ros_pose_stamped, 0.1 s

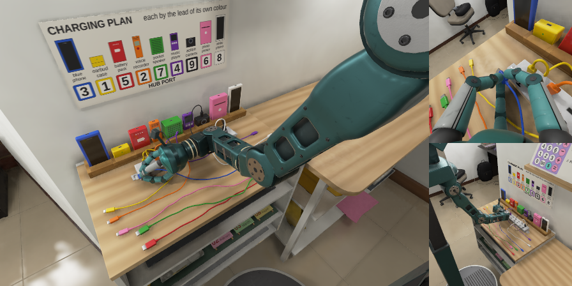R 511 204 46, 38 75 -54, 45 -66 -60, 6, tips 0 -3 150, 14 8 152, -13 7 152. Base. Camera 10 283 592, 61 -42 -67, -55 -83 1
pose: {position: {x: 0.5109, y: 0.2045, z: 0.0455}, orientation: {x: -0.868, y: -0.133, z: -0.278, w: 0.388}}
gripper: {position: 0.0056}
thumb: {thumb_x: 0.0000, thumb_y: -0.0028, thumb_z: 0.1501}
index: {index_x: 0.0136, index_y: 0.0079, index_z: 0.1523}
middle: {middle_x: -0.0128, middle_y: 0.0074, middle_z: 0.1519}
base: {forward: 0.0000, left: 0.0000, turn_left: 0.000}

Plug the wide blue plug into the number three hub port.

pose: {position: {x: 0.5109, y: 0.2046, z: 0.0460}, orientation: {x: -0.868, y: -0.133, z: -0.279, w: 0.389}}
gripper: {position: 0.0088}
thumb: {thumb_x: 0.0000, thumb_y: 0.0097, thumb_z: 0.1427}
index: {index_x: -0.0135, index_y: -0.0062, index_z: 0.1332}
middle: {middle_x: 0.0135, middle_y: -0.0068, middle_z: 0.1328}
